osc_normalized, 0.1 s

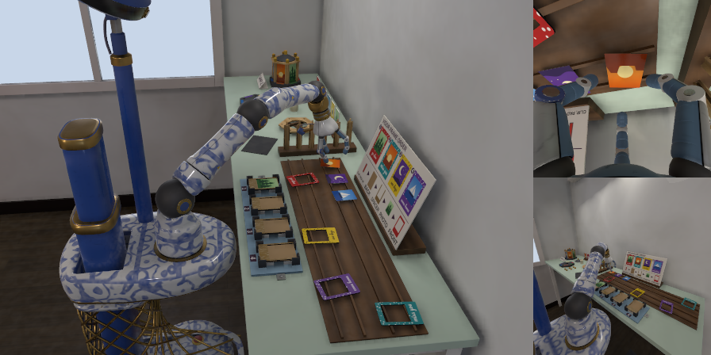R 620 380 59, 29 -9 -95, 68 72 15, 75, tips 0 -46 146, 39 23 146, -39 23 146. Base. Camera 206 -1128 895, 9 85 -52, 99 -11 0

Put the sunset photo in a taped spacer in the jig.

[-0.001, 0.001, -0.008, 0.000, 0.000, 0.000, -0.07, 0.000, 0.000, 0.000, 0.000, 0.000, 0.000, 0.000, 0.000, 0.000, 0.000, 0.000, 0.000]
